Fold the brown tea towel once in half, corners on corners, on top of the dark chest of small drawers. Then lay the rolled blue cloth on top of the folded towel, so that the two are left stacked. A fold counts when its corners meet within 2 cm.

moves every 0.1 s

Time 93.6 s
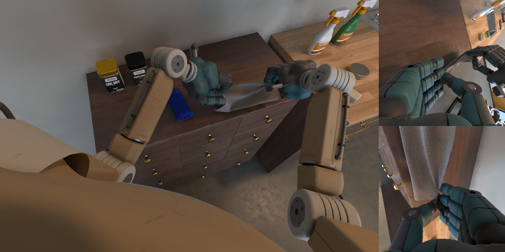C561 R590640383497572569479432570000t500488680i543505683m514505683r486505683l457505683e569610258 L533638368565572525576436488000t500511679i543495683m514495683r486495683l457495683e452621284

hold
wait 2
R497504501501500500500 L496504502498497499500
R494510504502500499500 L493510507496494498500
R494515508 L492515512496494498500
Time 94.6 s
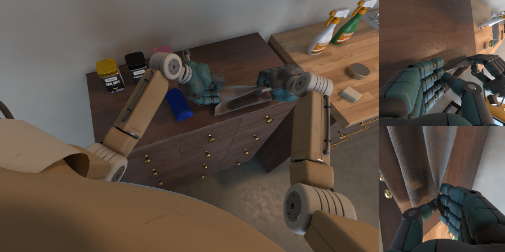C561 R587652390498570571478430568000t500488680i543505683m514505683r486505683l457505683e567608261 L529650378564572527574433500000t500511679i543495683m514495683r486495683l457495683e447620289

R498512504 L497513509
R499508502 L498510506500499500500
R500506501 L498506504
R500503500 L499503501
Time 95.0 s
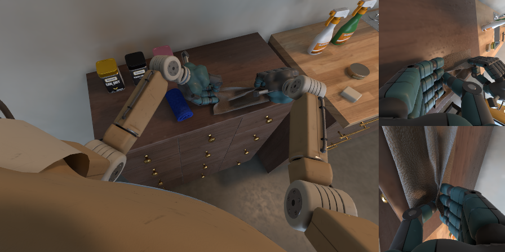C561 R587656392498570572478430568000t500488680i543505683m514505683r486505683l457505683e568607262 L528654381564572527574433501000t500511679i543495683m514495683r486495683l457495683e446619291

hold
hold
hold
hold
hold
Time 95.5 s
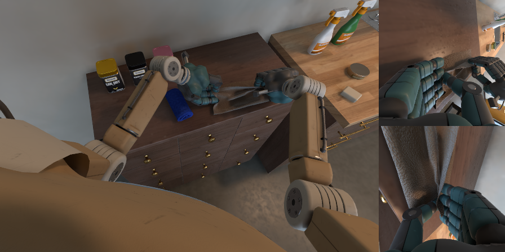C561 R587656392498570572478430568000t500488680i543505683m514505683r486505683l457505683e568607263 L528655381564572528574433501000t500511679i543495683m514495683r486495683l457495683e446619291

hold
hold
hold
hold
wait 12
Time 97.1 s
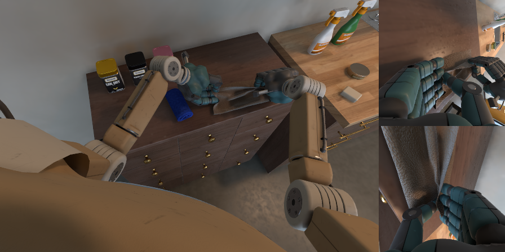C561 R587656392498570572478430568000t500488680i543505683m514505683r486505683l457505683e568607263 L528655381564572528574433501000t500511679i543495683m514495683r486495683l457495683e446619291

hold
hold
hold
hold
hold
